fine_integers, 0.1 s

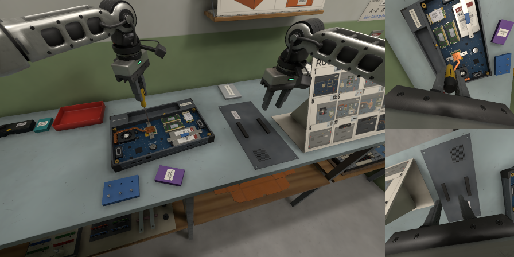R 533 -276 977, 0 0 -100, -17 98 0, 40. L 555 151 1012, 0 -1 -100, -97 25 -1, 21. Base. Camera 120 -2 1306, 69 -2 -72, -3 -100 0
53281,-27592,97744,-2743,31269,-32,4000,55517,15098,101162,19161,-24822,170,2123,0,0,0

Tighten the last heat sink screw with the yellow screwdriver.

53280,-27599,97741,-2743,31268,-31,4000,55611,15093,101262,24533,-19573,187,1,-6,0,2
